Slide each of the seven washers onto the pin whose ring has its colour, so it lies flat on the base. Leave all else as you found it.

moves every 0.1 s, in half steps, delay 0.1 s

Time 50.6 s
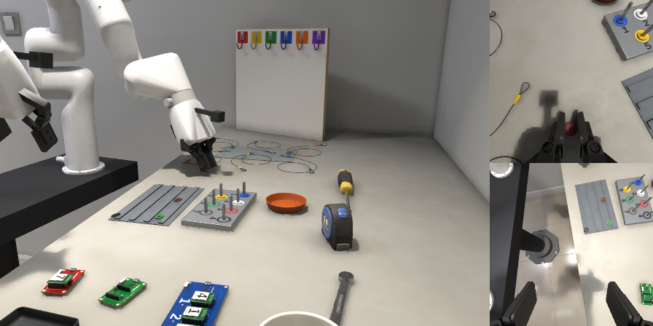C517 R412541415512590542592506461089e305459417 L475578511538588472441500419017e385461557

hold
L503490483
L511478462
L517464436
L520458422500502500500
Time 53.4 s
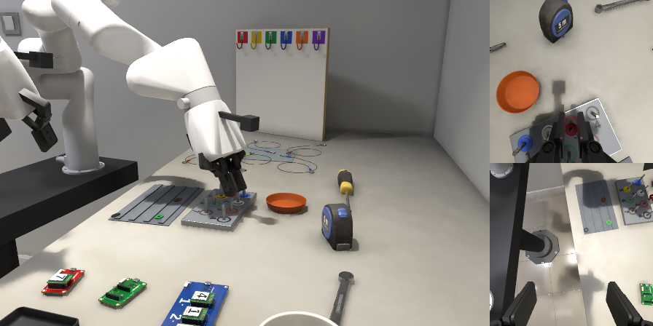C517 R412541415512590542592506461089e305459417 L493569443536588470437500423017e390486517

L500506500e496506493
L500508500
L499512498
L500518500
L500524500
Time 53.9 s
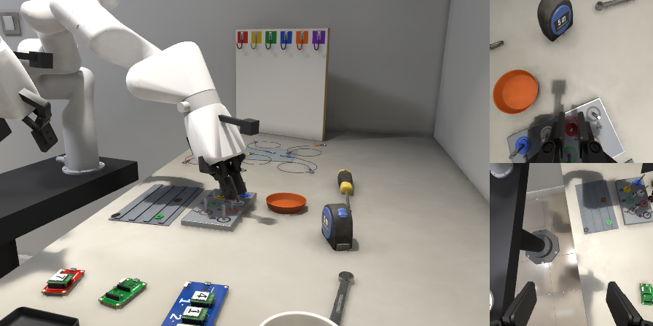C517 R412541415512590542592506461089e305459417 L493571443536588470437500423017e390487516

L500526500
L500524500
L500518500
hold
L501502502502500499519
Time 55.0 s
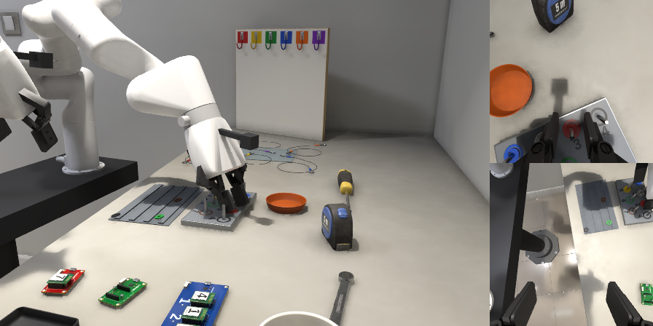C517 R412541415512590542592506461089e305459417 L493577443537588471437500423035e391489515

L494458499499496498500
L473440496496488493500
L442452495494480492500
L415470494495472489500
L407488497496468486500e385504493
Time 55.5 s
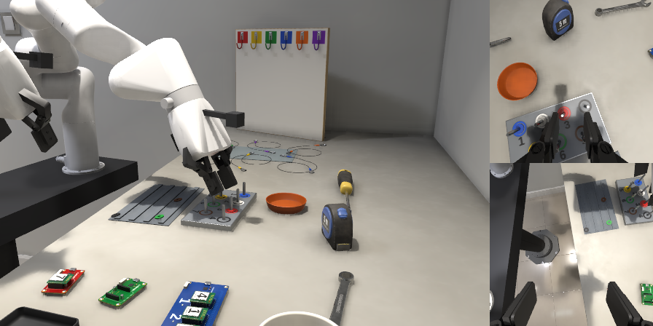C517 R412541415512590542592506461089e305459417 L486567442543586471444500417035e383484517

L397506497496466486500e374524488
L396508492493466486500e371540490
L415524494494468487500
L431548498497474488500
L457556500499482491500
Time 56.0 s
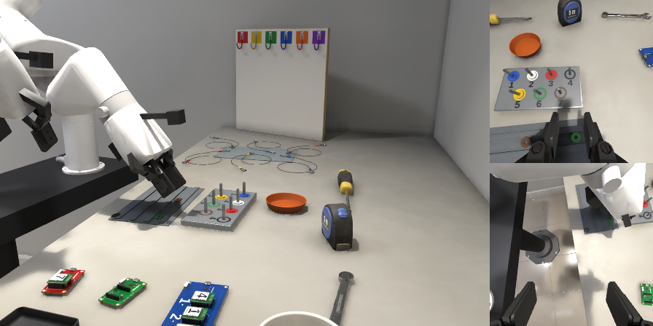C517 R412541415512590542592506461089e305459417 L462569441558579481469500405035e354489516

L481546501499490496500
L501524502
hold
hold
hold
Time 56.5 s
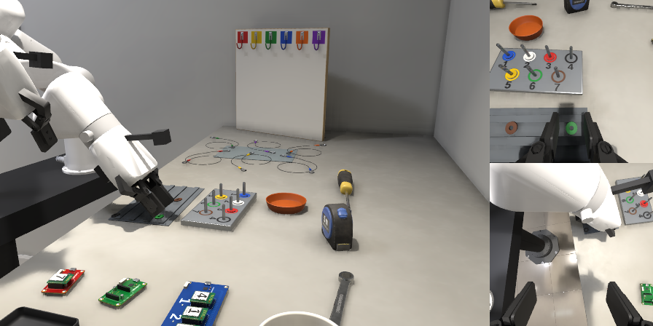C517 R412541415512590542592506461089e305459417 L458577441562577484475500403035e347498513

hold
L500504500500500500489
L500510500
L500514500
L500512500
hold
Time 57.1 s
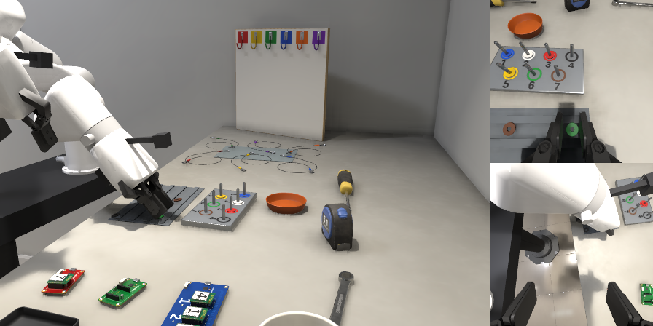C517 R412541415512590542592506461089e305459417 L458579441562577484475500403024e347498512

hold
hold
L500500500500500500492
hold
hold
hold
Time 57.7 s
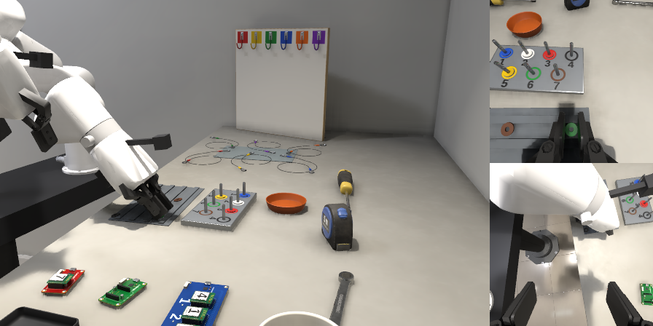C517 R412541415512590542592506461089e305459417 L458579441562577484475500403018e348499512

hold
L500496500
L500492500
L500486500
L498490501
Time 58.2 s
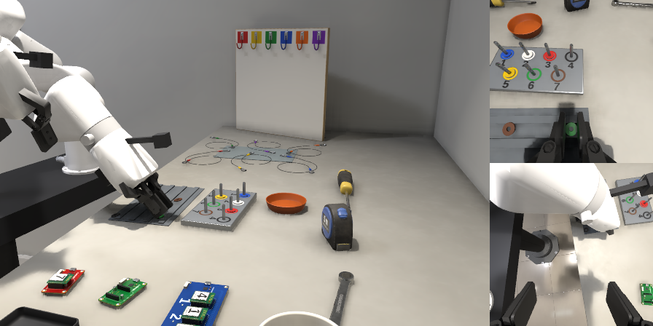C517 R412541415512590542592506461089e305459417 L458578441562577484475500403016e347498512

L500494500
hold
hold
hold
L500498500502510499519
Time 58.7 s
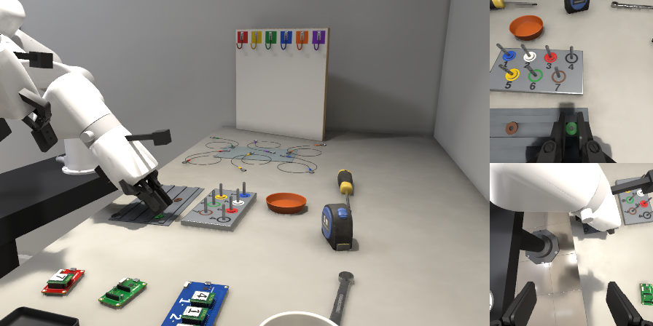C517 R412541415512590542592506461089e305459417 L458577441562577484475500403016e347498513

L499498498504520499500
L502498499504526499500
L499500498504526499500
L500500500503516501500
hold
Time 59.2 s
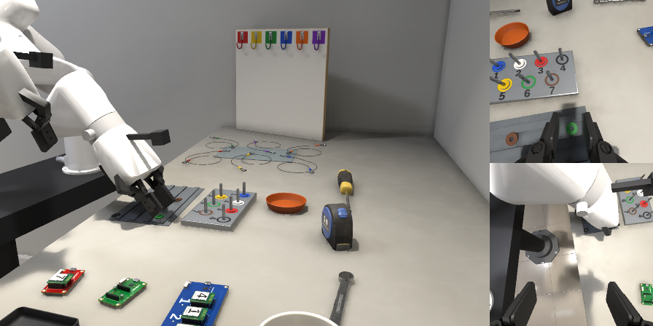C517 R412541415512590542592506461089e305459417 L458577441559577476459504409035e352492515

hold
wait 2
L500504500500500500489
L500510500
L500514500
L500512500
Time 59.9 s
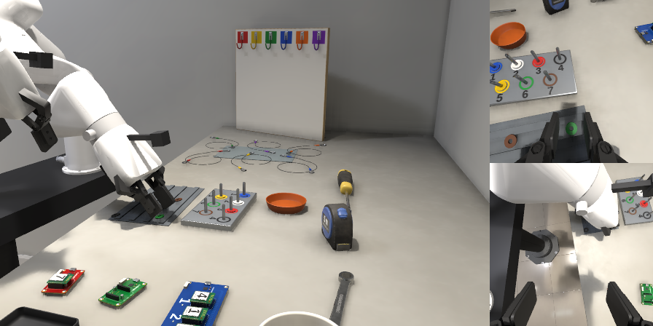C517 R412541415512590542592506461089e305459417 L458578441558577476458503409035e354490515

hold
hold
hold
L500500500500500500492
hold
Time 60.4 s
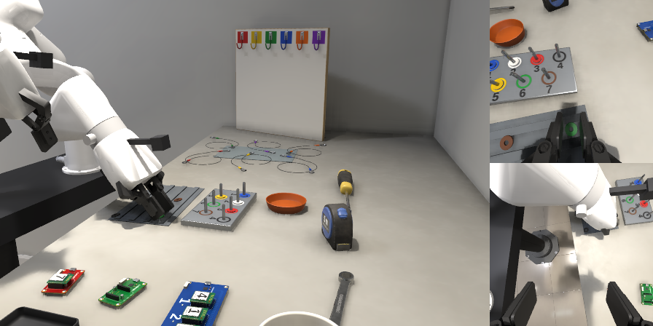C517 R412541415512590542592506461089e305459417 L458579441559577476458503409024e354491514

hold
hold
hold
L500500500
L500496500
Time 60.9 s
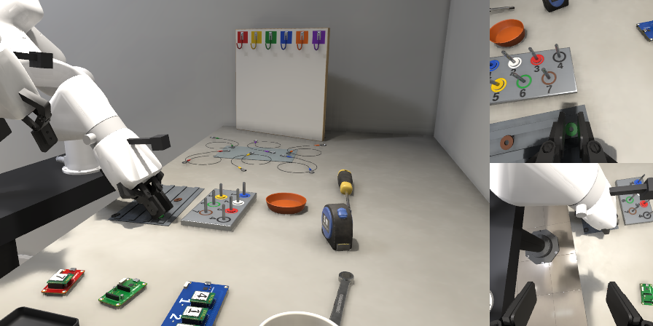C517 R412541415512590542592506461089e305459417 L458579441559577476458503409017e354491515

L500490500
L500486500
L501490502
hold
L500500500
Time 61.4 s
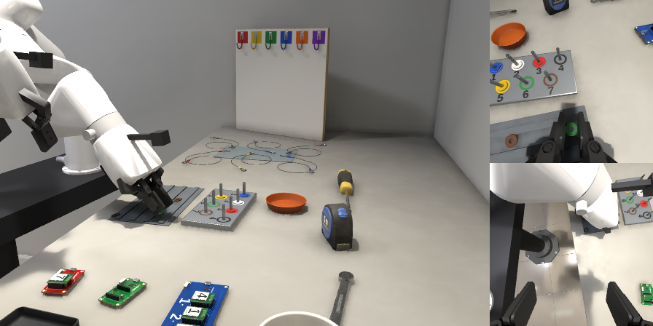C517 R412541415512590542592506461089e305459417 L458577441559577476458503409017e354490515

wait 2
L512480504501504502500
L528458510502510506500
L559442523503518512500
L577452533507524517500
L576466531506522516500
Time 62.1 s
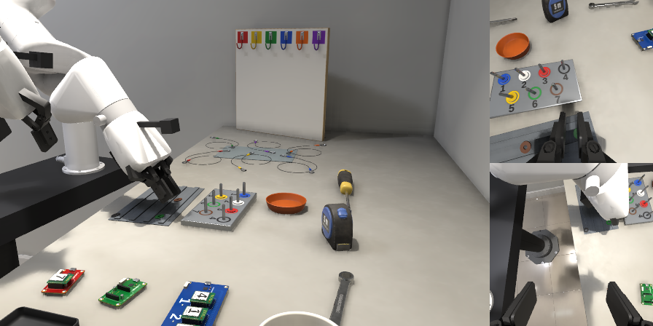C517 R412541415512590542592506461089e305459417 L462572442556579474454503411016e361483519

L540484517
L506500501501506504500
hold
hold
L501500502
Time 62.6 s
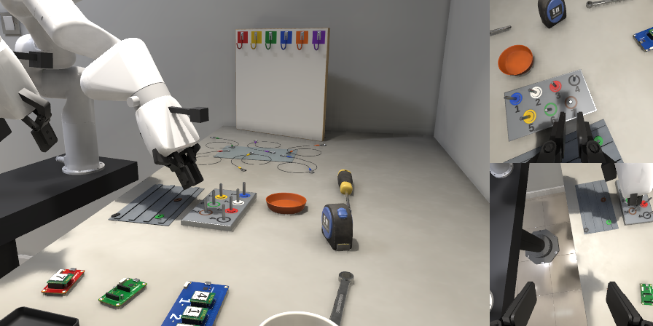C517 R412541415512590542592506461089e305459417 L473567447545584470443502418016e373477524

hold
hold
L484500494500498500519
L466500484499496498500
L443504475498490494500
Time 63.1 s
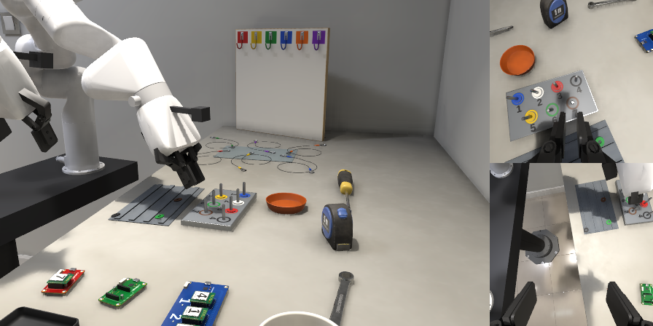C517 R412541415512590542592506461089e305459417 L473566447545584471444501417017e373477524

L438512476498480489500
L442530478496476486500
L457544483496476486500
L479550494498482489500
L492538496
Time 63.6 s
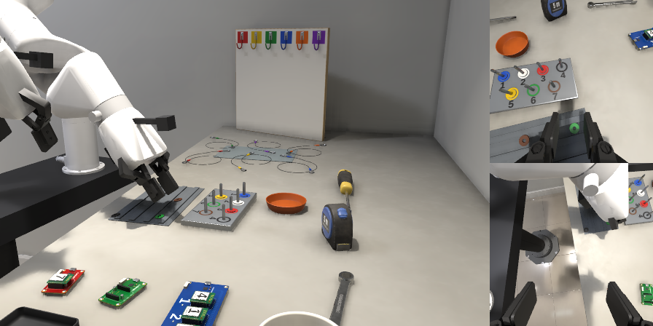C517 R412541415512590542592506461089e305459417 L459572442556579476457503410035e356486518

L500522500
L501508502500498500500
hold
L499502498500500500500
L500500500
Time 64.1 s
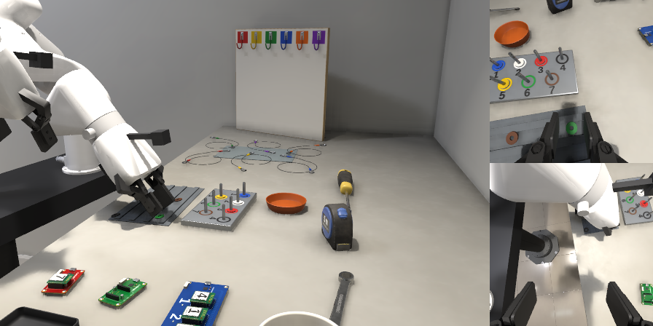C517 R412541415512590542592506461089e305459417 L458577441559578478461503408035e353490515

hold
hold
L500506500499504498489
L500510500499506498500
L501514502
L500508500499502498500
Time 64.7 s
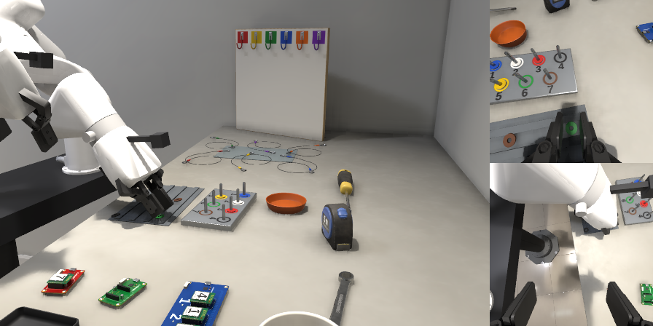C517 R412541415512590542592506461089e305459417 L458578441559577476458503409024e355490515

L499508498
hold
L502500499
hold
L500500500500500500492
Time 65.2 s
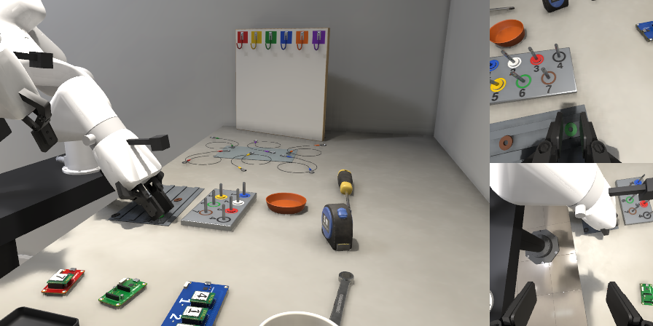C517 R412541415512590542592506461089e305459417 L458579441559577475458503409024e355490515

hold
hold
hold
L500498500
L500496500
L500492500
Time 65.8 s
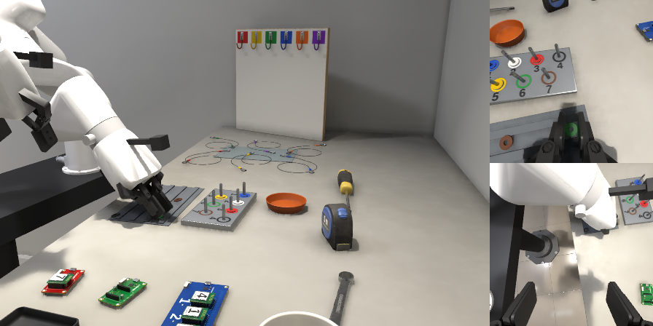C517 R412541415512590542592506461089e305459417 L458579441559577475458503409018e355490515

L500488500
L500488500
hold
hold
hold
L513480506502504503500
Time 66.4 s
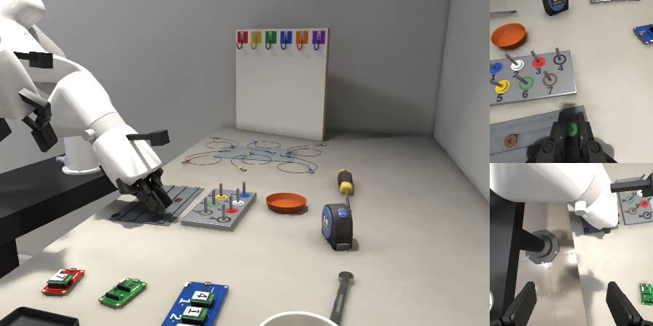C517 R412541415512590542592506461089e305459417 L458577441559577475458503409017e355489516

L529458512504510507500
L559442523505516511500
L576452531507524517500
L576466531506524516500
L544484519
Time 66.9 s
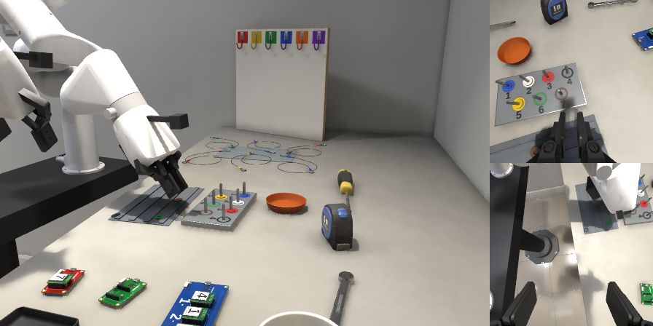C517 R412541415512590542592506461089e305459417 L468569445551582473448504415016e367479522

L502500499501506504500
hold
hold
hold
L496502498
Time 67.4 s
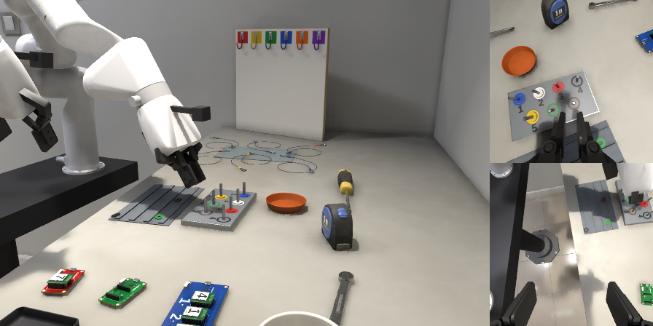C517 R412541416512590542592506461089e305459417 L474566448546584471443502418016e374476525

hold
R500500500 L500500500500500500519
L488500493
L472500487500498500500
L452504479501490504500
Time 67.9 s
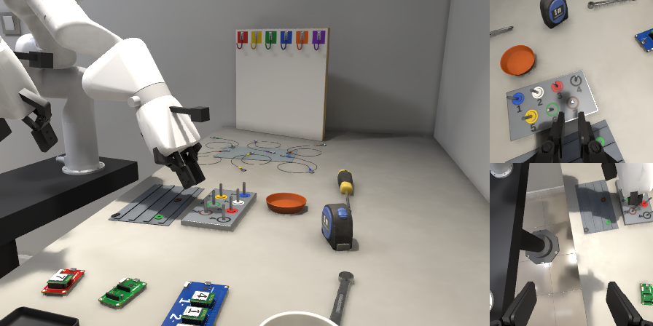C517 R412541415512590542592506461089e305459417 L473566447545584471443502418025e374476525

L440508475502480506500
L446524476502476506500
L456542481502476506500
L478552493502480506500
L489542495502490503500
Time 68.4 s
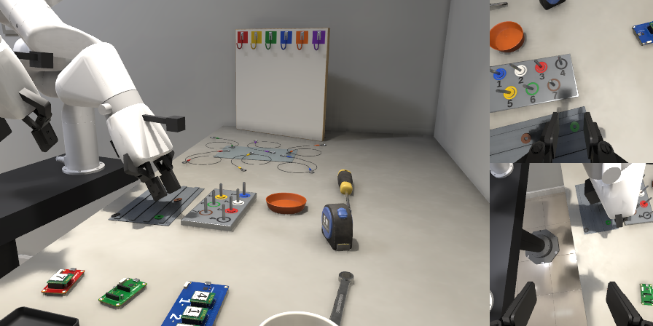C517 R412541415512590542592506461089e305459417 L460571442545586478456500410035e364481520

L496528498501496502500
hold
hold
hold
hold
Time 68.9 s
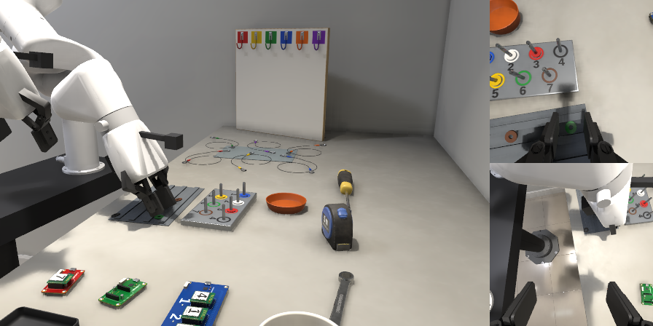C517 R412541415512590542592506461089e305459417 L459577441545587481461500408035e363485517

L498502501498502489489
L497504502495504482500
L493508500494506477500
L497504499494506477500
L497508502497504485500
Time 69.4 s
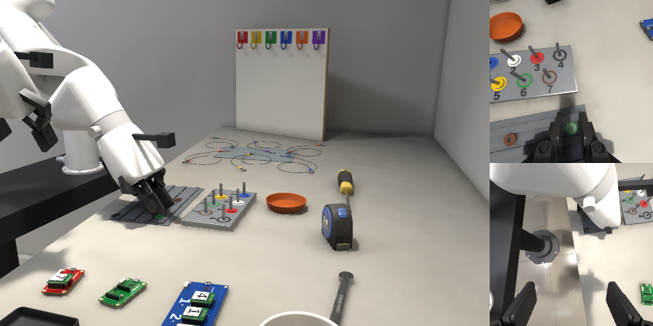C517 R412541415512590542592506461089e305459417 L458578441554581477458502409024e359486517

L498508501
L503506501
hold
hold
L499500498499500498492
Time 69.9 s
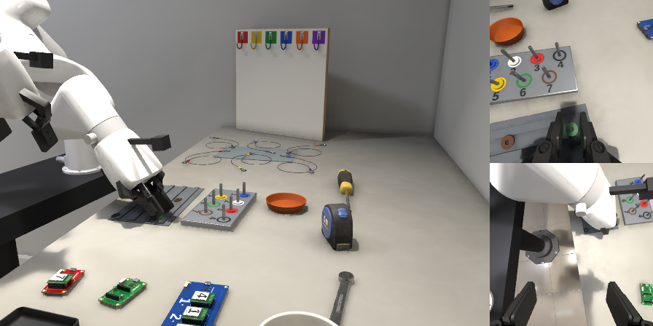C517 R412541415512590542592506461089e305459417 L458579441558578476457503410024e357488516

hold
hold
hold
hold
L500498500
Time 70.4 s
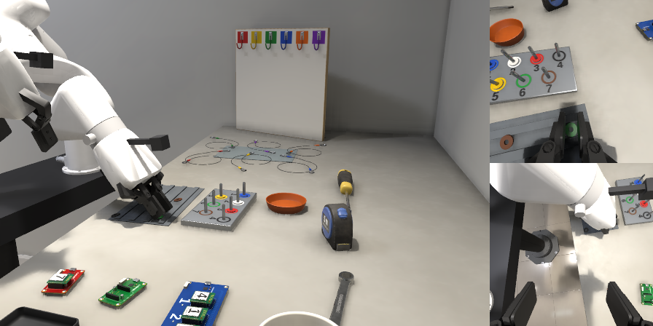C517 R412541415512590542592506461089e305459417 L458579441558577475457503410017e357489516

L500494500
L500490500
L500486500
hold
hold
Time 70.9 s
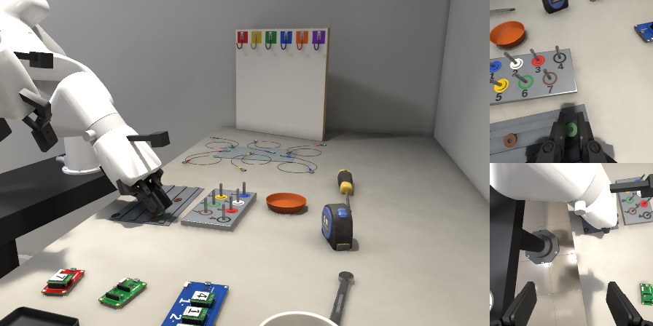C517 R412541415512590542592506461089e305459417 L458578441558577475457503410017e356488516

hold
L500500500
hold
L508488502501502502500
L520468508502506503500
L544450516504512509500
L567450528506520516500
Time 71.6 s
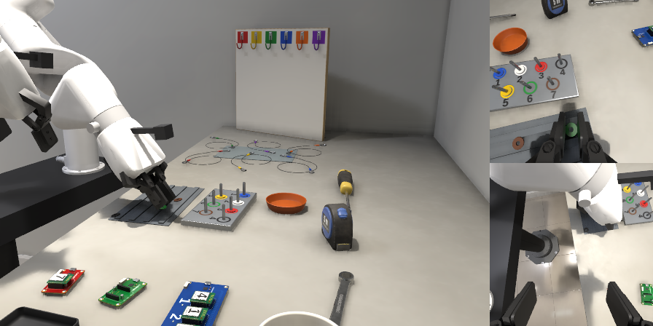C517 R412541415512590542592506461089e305459417 L461573442557578474455503411017e358485518

L587458533507526517500e607448542
L598476538508528519500e611466537
L584500533507524517500e595486523
L564514525502516511500e570500511
L533518514499508506500e540504502
